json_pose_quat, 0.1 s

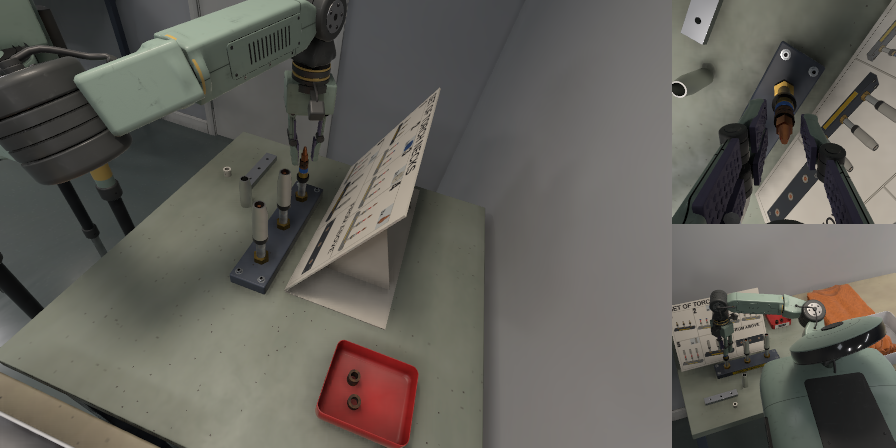R 612 290 150, 0 1 -100, 76 66 0, 28. Base. Camera 899 -192 526, -26 65 -71, 86 49 14
{"arm": {"position": [0.612, 0.290, 0.150], "rotation": [0.002, -0.415, -0.910, -0.002], "gripper": 0.028}, "base": [0.000, 0.000, 0.000]}

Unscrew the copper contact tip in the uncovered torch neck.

{"arm": {"gripper": 0.000}}
